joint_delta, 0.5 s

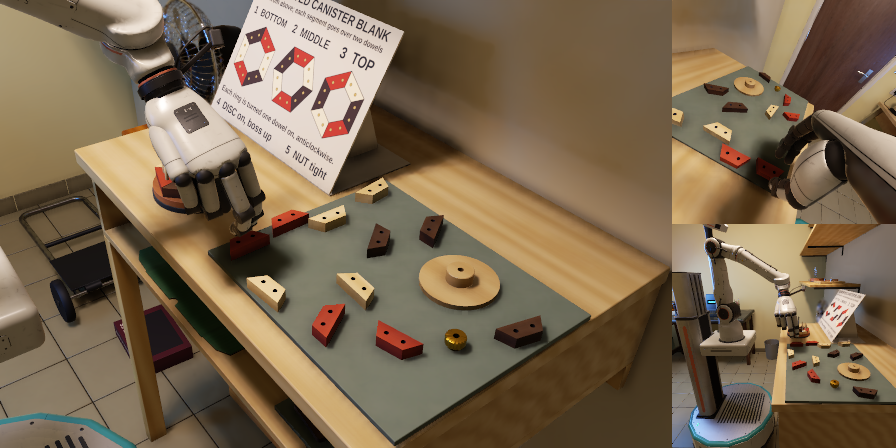R joints 10 -10 131 -62 61 92, 467 -191 79, 15 1 -99, 2 -100 -1, 34, tips 22 39 177, 34 94 178, 9 94 178, -14 57 93, -30 56 84. Torso joints 428. Base. Camera 67 -967 661, 50 65 -57, 80 -60 2

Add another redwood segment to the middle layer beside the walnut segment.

R511513517484463532501t500500500i500500500r500500500l501499501 B500500500
